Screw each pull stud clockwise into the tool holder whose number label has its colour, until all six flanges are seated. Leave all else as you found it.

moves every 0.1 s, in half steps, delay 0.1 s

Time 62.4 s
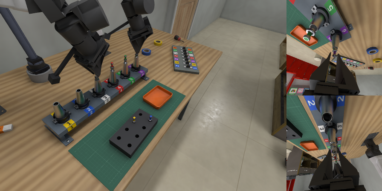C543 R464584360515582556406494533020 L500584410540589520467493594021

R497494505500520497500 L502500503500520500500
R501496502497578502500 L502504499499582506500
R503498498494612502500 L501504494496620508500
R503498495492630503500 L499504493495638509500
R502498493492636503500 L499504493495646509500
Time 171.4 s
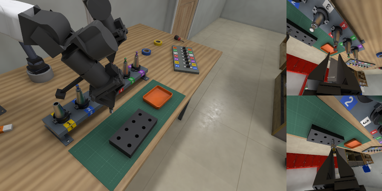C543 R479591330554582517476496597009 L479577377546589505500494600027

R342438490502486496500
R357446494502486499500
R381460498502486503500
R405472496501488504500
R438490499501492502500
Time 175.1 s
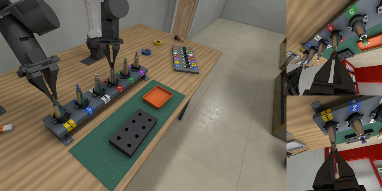C543 R441585325539583460571501571009 L477585376499593464600500499010

R498500497495572504511 L493496501497632512511
R499500498505516503500 L494496499497558505500
R501498502515450503500 L495498497496472498500
R505496506521396504500 L501498494498404494500
R504492505521368504500 L503498498497370490500
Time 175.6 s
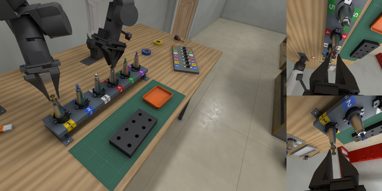C543 R441585325528586458581502559020 L477585376480593468588503453021

R504490505518356506500 L503496498497358490500
R502492506515350509500 L503496498496352488500
R502496506509348505500 L506496498496348488500
R504492505508350497500 L506494501497348487500
R508492504508350491500 L507494502497350487500
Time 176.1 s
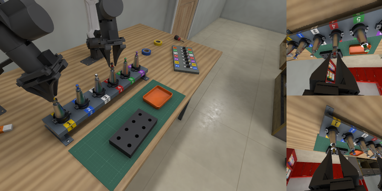C543 R440585327539592510487495599020 L478584376524592470583496555021

R508492504510354490500 L507494502497354487500
R505496503510362490500 L507494499497364487500
R502496503508384491480 L503496500498386488480
R501496504505450493500 L501498502498450494500
R501496504499520498500 L501500502498518501500
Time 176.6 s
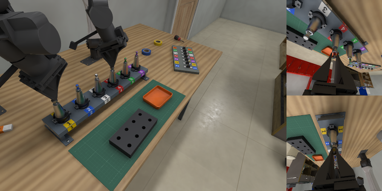C543 R441584327516589543410495544009 L479583377545589505500494600010

R501498502497582502500 L500502497501582507500
R503498498494620502500 L498504494499620508500
R505500496494640502500 L497504492497640510500
R505498496494648502500 L494502492497648510500
R505498493492650503500 L494500492499650511500
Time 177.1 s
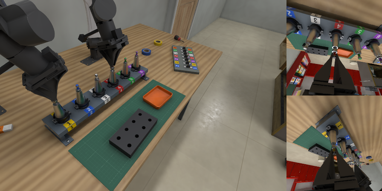C543 R441584327536591522458494591009 L479584376534591479563494578010

R504498492492650506500 L492500493499652511500
R502498493491650505500 L492498496497652512500
R499496493491652505500 L493498498497652512500
R499496493491650505500 L493496501498648514500
R499496493490634503511 L491496502497632512511
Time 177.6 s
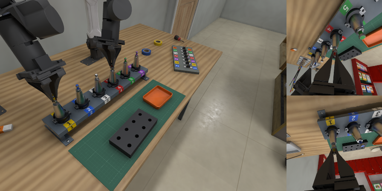C543 R441585326529593477563499578009 L477585376491593465597501477010

R499496493494560499500 L493496501498558507500
R502496496500472497500 L495498497499474498500
R503496500503404495500 L501498494498404494500
R504496505505368491500 L505498496497368490500
R501496502504356489500 L502496499496356488500
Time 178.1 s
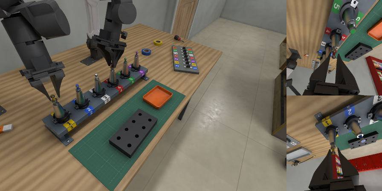C543 R441585326528593475568500573020 L477585376487593465596502471021

R502496503506352488500 L503496498496352488500
R502496503507350489500 L507496499496350488500
R502496503507350489500 L507496499496350488500
R502494503508350488500 L507494502497352487500
R501494504507354489500 L504494502497354487500
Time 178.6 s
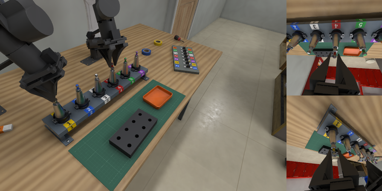C543 R440584327537591520465494593020 L478584376532592476569495572021

R504494505508364488500 L506494501497364487500
R504494505508384491479 L504496502498384488480
R504496505503448495500 L504498502499448496500
R504498502499520498500 L503500500498520501500
R503500500497584502500 L500502497499582506500
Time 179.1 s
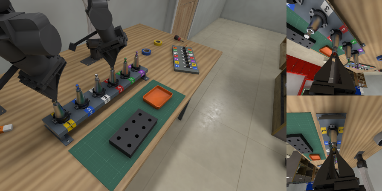C543 R440584328516589543410495543009 L479583377545589506500494600010

R503502498495620504500 L498504494499620508500
R505502496492640503500 L497502492497640510500
R506500495492648503500 L495502491499648511500
R506500495492650503500 L494500492499650511500
R505500493492650503500 L494500492499650511500
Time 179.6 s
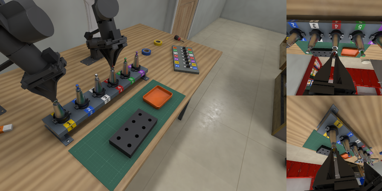C543 R441584327538592513479495598009 L478584376527592473579495561010

R502500493492650503500 L493500495496650511500
R502500493491650505500 L493500495496650514500
R501500494491650505500 L493498498498650514500
R499498493491640505500 L494498499498640514500
R501498494491598502500 L494498499496596511500
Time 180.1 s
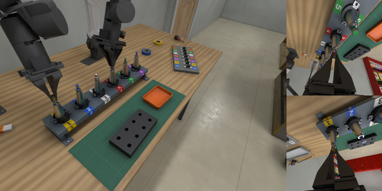C543 R440585326523593470579501562009 L477585376481593468590503456010

L498500497496550508500
hold
L499500496
R505498496497496500511 L499500496500494503511
R505498496500462497500 L499500496499460498500
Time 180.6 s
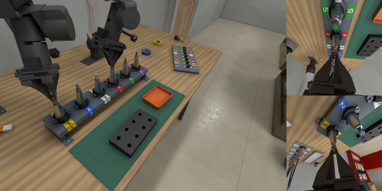C543 R440585326511592463594502535009 L476584377470592476571505430021

R506498498503420495500 L501500494498420494500
R507498502505384491500 L502500496497384490500
R507498502507364489500 L500496497497364490500
R507496505506354488500 L500494497496356488500
R505496503506350488500 L503494500496352488500
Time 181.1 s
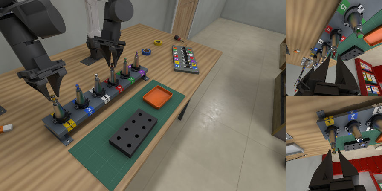C543 R441585326533593482551498586020 L477585376497593463600500492021

R504496505507350489500 L506494501496350488500
R504496505507350489500 L507494502496350488500
R502494506508352488500 L507494502497352487500
R501494504510354490500 L505494503497354487500
R505494503510364490500 L506496498497364487500
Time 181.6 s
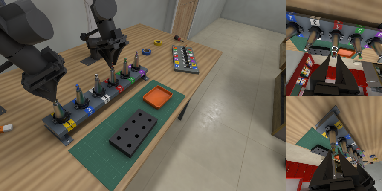C543 R440584327529590532437493577020 L478584377540591487542494590021

R505496503508384491479 L503496500498384488479
R504496505503450495500 L503498500499448496500
R501498504499520498500 L501500502498520501500
R503500500497584502500 L500502497501584507500
R503500498494620502500 L496504495499622508500
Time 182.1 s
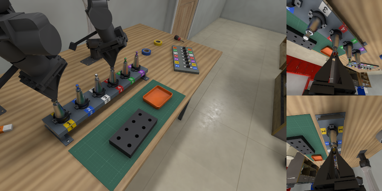C543 R441584328519589542415494552009 L479584377545589502510493599010

R505500496494638502500 L495504494499640511500
R503500495492646503500 L495502494497646510500
R505498493492650503500 L495500494499650511500
R505498493492652506500 L493500495499652511500
R502498493491650505500 L492498496497650512500
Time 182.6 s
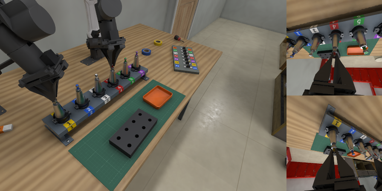C543 R441585327539592503501496600009 L478585376519593468591497542009

R501498494491650505500 L493498498497650512500
R499498493490648503500 L493498501498648514500
R498496494490632503511 L493498501497632512511
R499496496494558499500 L493498501498558507500
R500496497502474496500 L496498498499472498500
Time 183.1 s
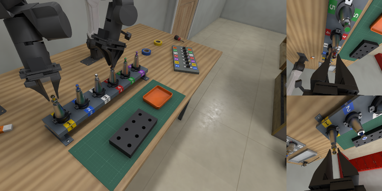C543 R440585326517592466587502549020 L476585376475592471582504442020

R504498499505404493500 L501498494498404494500
R502498503505370491500 L505498496497370490500
R501496502504356489500 L500496497496356488500
R502494503504352489500 L503496498496352488500
R502494503504350489500 L506496498496352488500
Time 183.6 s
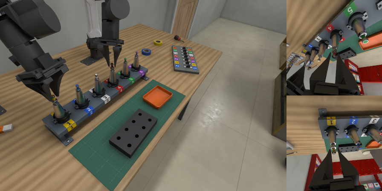C543 R441585326538592491531496595020 L477585376507593463599498514020

R502496503507350489500 L507496499497350490500
R502496503508350488500 L506496501497350487500
R501496504508354491500 L504496502497354487500
R507494505510364490500 L506496501497364487500
R507494505508386491480 L506496501498386488480
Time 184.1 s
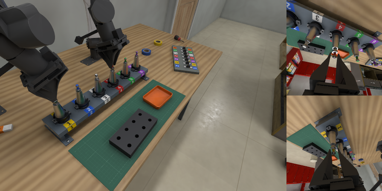C543 R440584327526590535429493570020 L478584377542590492533494594020

R504496505505450493500 L506496501498448494500
R499498506499520498500 L503498500498520501500
R501500502497582502500 L500500497499582506500
R500500497495620504500 L498502494499622508500
R502500496495640504500 L495502494497640510500
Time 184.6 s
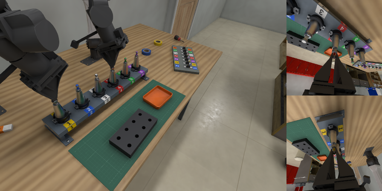C543 R441584328525589537425494566009 L479584377543590495526493596010

R503500495492646503500 L494502492497646510500
R503500495492650506500 L494500492499650511500
R502500493492650506500 L492498493497650512500
R501498494491652505500 L492498496497652512500
R499498493491652505500 L493496498497652512500
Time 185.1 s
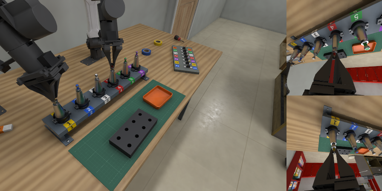C543 R441585327538592494523497597009 L478585376510593465598498521010

R498498494491648505500 L492496499498648514500
R498498494491632505511 L493496501497632512511
R499498496496558501500 L493496501498558507500
R500498497502472496500 L496496498497472500500
R503496500504404492500 L501498494498402494500
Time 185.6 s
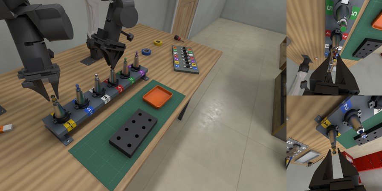C543 R441585325519593467585501553020 L476585376477592470584504446021

R502498503505368491500 L505498496497368490500
R504496502504354489500 L503496498496356488500
R504494502504352489500 L503494498496352488500
R502494503504352489500 L506494501496352488500
R502496503507350489500 L506494501498350488500
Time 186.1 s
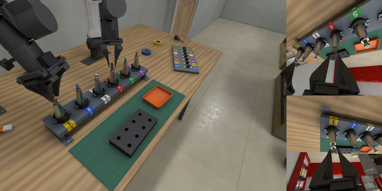C543 R441585327539592505499495600020 L478585376520593468589497545021

R501496504508350488500 L507494502497350487500
R501496504510354490500 L507494502497354487500
R504494505508362491500 L507496499497362487500
R507494505508384491480 L506496501498384488479
R504496505503448495500 L504498502498448494500
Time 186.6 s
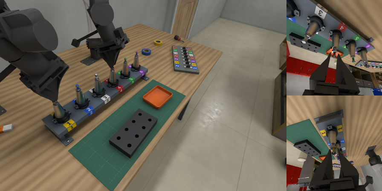C543 R440584327520589541417494555016 L479584377544590500514494599021

R501498504500520497500 L501500502498520501500
R501498502498584501500 L500502497499582506500
R503500498495620504500 L496504495499620508500
R505500496495638504500 L495504494499640508500
R505500496492646503500 L495502494497646510500
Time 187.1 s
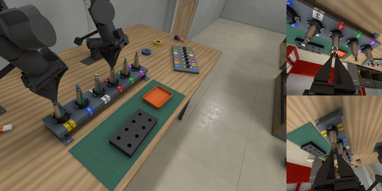C543 R441584327531590530440494579009 L479584377540591486545494589010

R503500495492650503500 L493502495499650511500
R502500493491652505500 L493500495499652511500
R502498493492650503500 L493498498499650511500
R502498493491650505500 L494498499499650511500
R499498493491648505500 L494498502500648513500
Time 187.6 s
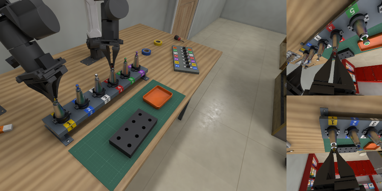C543 R441585326535592485544498590009 L477585376500593463600500499010

R499498493491640505500 L495498504499640511500
R501498494491600502500 L497498502497598510500
hold
R502498496
L502500499500504503500
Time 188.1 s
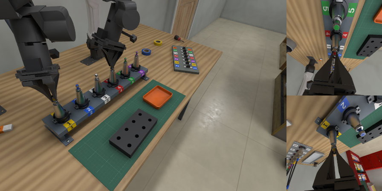C543 R440585326511592463594502535009 L476585376470592475572505430010

hold
hold
R505498496500462497511 L502500499499460498511
R505496496503420495500 L500500497499420493500
R504496499505382491500 L502498499500382490500
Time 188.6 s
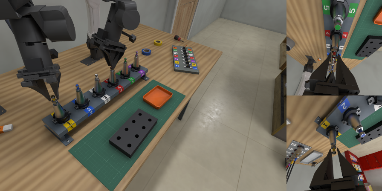C543 R441585326515592465590502545020 L476585376473592472579505438021

R502494499505364491500 L502494499498364488500
R503494500504356489500 L502494496496356488500
R504496502504352489500 L503496498496352488500
R502496503506350488500 L504496499496350488500
R502496503507350489500 L506496501496350488500
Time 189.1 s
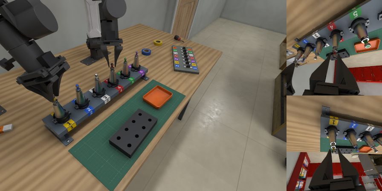C543 R441585327539592500509496599020 L478585376515593466594497535021

R501496504508350488500 L506494501496350485500
R499496506510354490500 L507494502497354487500
R504494505510364490500 L507494499497364487500
R505494506508386491479 L506496501497386490479
R504496505502450493500 L504498502499448496500
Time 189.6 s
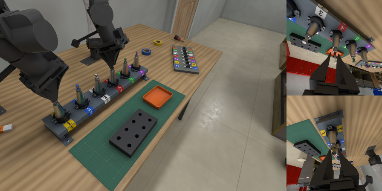C543 R440584327520589541417493555020 L479584377545589499514494599021

R502498503498520497500 L501500502498518501500
R501500502497582502500 L499502496501582507500
R502502499495622504500 L497502492499622508500
R503502498495640504500 L495502491499642511500
R503502495495648504500 L494502492497648510500
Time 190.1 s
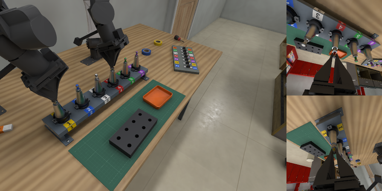C543 R441585327531590530439494579009 L479585377540591487545493589010

R503502495494650505500 L494500492497650512500
R502500493492652506500 L495498494497652512500
R502500493491652505500 L493498495497652512500
R499500493491650505500 L493496498497650512500
R499498493491650505500 L494496499497648512500
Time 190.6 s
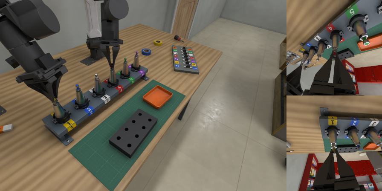C543 R441585326535592485544498590009 L477585376500593464600500499010

R498498494491634505511 L494496502497632512511
R501498494496560501500 L494496499497560505500
R502498496502474496500 L496498498497474500500
R504498499505404493500 L501498494498404494500
R502498503505370491500 L506498498497368490500
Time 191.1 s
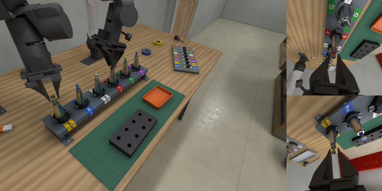C543 R441585326522593469581501559020 L477585376480593468588503453021

R501496502504356489500 L503496498496356488500
R502494503504350489500 L503494498496352488500
R504494505504350489500 L504494499496350488500
R502496506507348489500 L506496501497348487500
R502496506508350488500 L504494502497350487500
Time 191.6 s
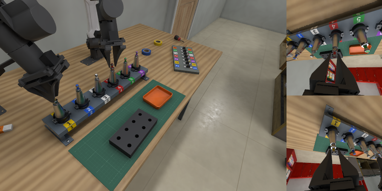C543 R441585327538591515476495597020 L478585376528592473577495564021

R501494504510354490500 L505494503497354487500
R505494503510364490500 L507494499497364487500
R505494503508386491480 L506496501498384488479
R502494503503450495500 L504498502498450494500
R499496506499520498500 L501500502498520501500
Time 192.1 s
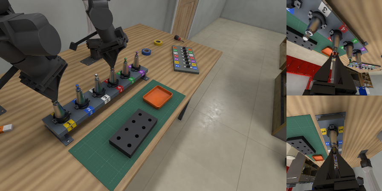C543 R441584327516589543410495544009 L479584377545589506500493600010

R501498502497582502500 L500502497499584506500
R503500498494620502500 L495504494499620508500
R505500496494640502500 L494504492499640511500
R503500495492648503500 L494502492499648511500
R503500495494650505500 L492502493499650511500
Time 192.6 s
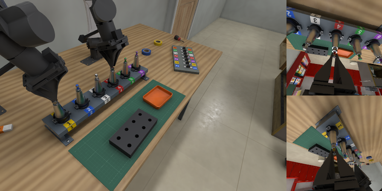C543 R441585327536591522458494590009 L479585376534592479563494578010

R502498493492652506500 L493500495499652511500
R502498493491652505500 L492500496497652512500
R499498493491650505500 L493498498497652512500
R499498493491650505500 L493498501498650514500
R498496494490634503511 L494496502497634512511
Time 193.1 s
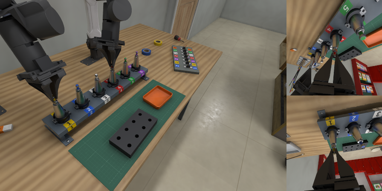C543 R441585326530593477563499578009 L477585376491593465597501477010

R499496496494560499500 L496496501498560507500
R500496497502472496500 L497498500499472498500
R503496500505404493500 L501498494498402494500
R502498503505370491500 L505498496497368490500
R503496500504358489500 L503496498496358488500
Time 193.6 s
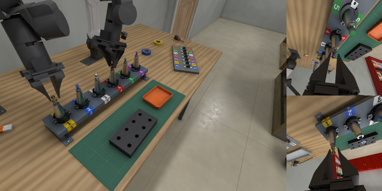C543 R441585326528593476568499574020 L477585376487593465596502471021

R504496502504352489500 L503496498496352488500
R504496502504350489500 L504496499496350488500
R504496505507348489500 L506496501497348487500
R502496503508350488500 L507494502497350487500
R501496504510352490500 L505496503497354487500
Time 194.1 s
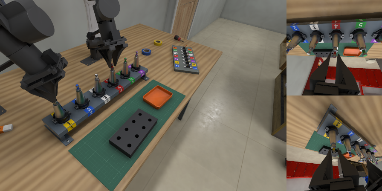C543 R441585327537591519465494594020 L478585376532592476569495572021

R505494503510364490500 L506496498497364487500
R504494505508386491480 L504496499498386488480
R502496503502450493500 L503496500498450494500
R502498503498520497500 L503498500497520502500
R501500502497582502500 L500502497499582506500
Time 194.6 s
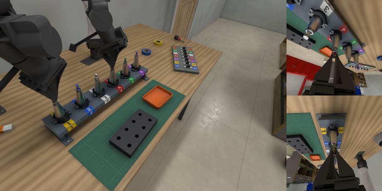C543 R441584328516589543410495543009 L479584377545589506500494600010

R503500498495620504500 L495502494499620508500
R503500495495640504500 L494502492497638510500
R503500495494648505500 L494502492499648511500
R504500492492652503500 L494500492499652511500
R502498493492652506500 L494498492497652512500
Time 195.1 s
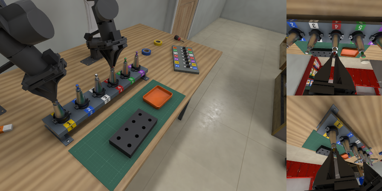C543 R441585327538591513478495597009 L478585376527592473578495562010

R502498493491652505500 L493498495497652512500
R499498493491650505500 L495496497496650514500
R499498493491648505500 L494496499497648512500
R498498494491638505500 L494496499497638512500
R499498496490598503500 L497496500497598510500
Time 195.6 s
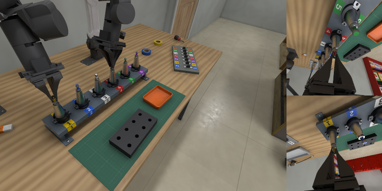C543 R440586326523593470578500562009 L477585376481593468590503456010

R499498496493552501500
R502498496
hold
R503498498496496501511 L500498497498494504511
R502498496499462498500 L499498496499462498500
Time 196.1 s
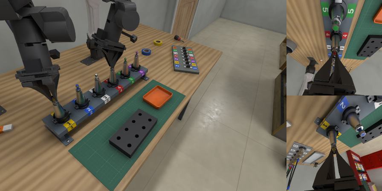C543 R440585326512592463594502535009 L476585377470592476571505430010

R503498498503420495500 L501498494498420494500
R503498500507382492500 L502498496497384490500
R501496502505362491500 L502496499497364490500
R503494500504354489500 L500496497496354488500
R504494502506350488500 L503496498494350489500
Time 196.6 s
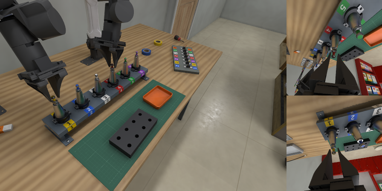C543 R441585326533593483550498586020 L477585376497593464600500491021

R504496502507352489500 L504496499496350488500
R502496503507352489500 L506496501497350487500
R501496504508352488500 L506494501497352487500
R501496504507354489500 L506494501497354487500
R507494505510364490500 L506494498497364487500
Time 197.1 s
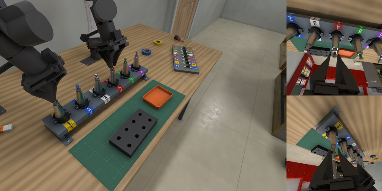C543 R440585327532590528445493584020 L478585376538591484552494585021

R507494505508384491479 L504496499498384488480
R505496503505450493500 L502498503498450494500
R502498503499520498500 L501500502498520501500
R501500502497582502500 L499502496499582506500
R503500498494620502500 L497504492497620510500
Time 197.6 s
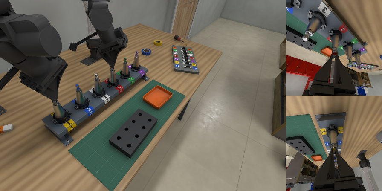C543 R441585328522589540419494558009 L479584377544590499517493598009

R505502496492640503500 L494504492497640510500
R505502493492648503500 L493502491499648511500
R505500493492650503500 L493500491499650511500
R505500493491648505500 L492500493497650512500
R502500493491650505500 L492500493496650514500
